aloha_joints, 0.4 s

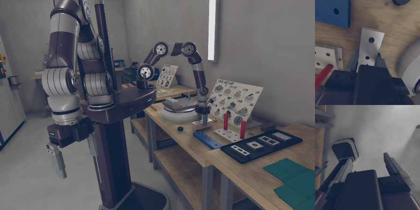R joints 54 17 19 107 0 37 -54, 270 -479 255, 0 0 -100, 0 -100 0, 94. L joints 31 39 43 86 2 12 -160, 366 373 44, 1 -1 -100, -80 60 -1, 48. Torso joints 728. Base. Camera 685 -720 537, -50 81 -30, 86 50 -6
[0.547, 0.674, 0.749, 1.497, 0.043, 0.215, -2.798, 0.51, 0.949, 0.289, 0.334, 1.868, 0.000, 0.653, -0.949, 1.00, 0.728, 0.000, 0.000, 0.000]

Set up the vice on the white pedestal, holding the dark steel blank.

[0.662, 0.495, 0.714, 1.619, 0.029, 0.309, -2.689, 0.40, 0.950, 0.288, 0.335, 1.868, 0.001, 0.651, -0.951, 1.00, 0.729, 0.000, 0.000, 0.000]
